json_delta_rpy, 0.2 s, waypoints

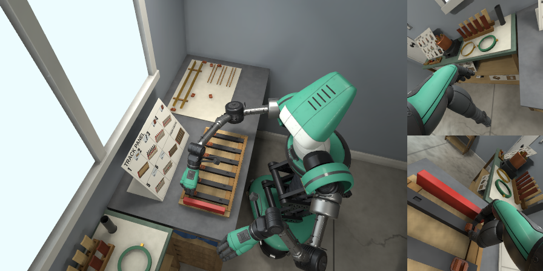R 634 78 851, 1 6 -100, 43 90 6, 2, tips 15 35 124, 16 59 125, 7 45 65, -10 42 58, -22 41 52. L 514 386 1026, 1 -1 -100, -99 -17 -1, 96, tips 15 12 123, 21 -106 124, 4 -106 125, -13 -107 122, -28 -104 102. Base. Camera 662 647 2046, -8 -60 -80, -99 14 0

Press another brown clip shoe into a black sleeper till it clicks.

{"right": {"position": {"x": 1.6, "y": 0.0, "z": -7.8}, "rotation": {"roll": -0.7, "pitch": 0.2, "yaw": -0.2}, "grip": 0.00, "thumb": {"thumb_x": 1.9, "thumb_y": 9.3, "thumb_z": -2.9}, "index": {"index_x": 1.0, "index_y": -7.9, "index_z": -2.3}, "middle": {"middle_x": 0.0, "middle_y": 0.5, "middle_z": -1.1}, "ring": {"ring_x": 0.0, "ring_y": 0.6, "ring_z": -1.3}, "little": {"little_x": 0.1, "little_y": 0.5, "little_z": -1.3}}, "left": {"position": {"x": 0.5, "y": -0.5, "z": -0.1}}}
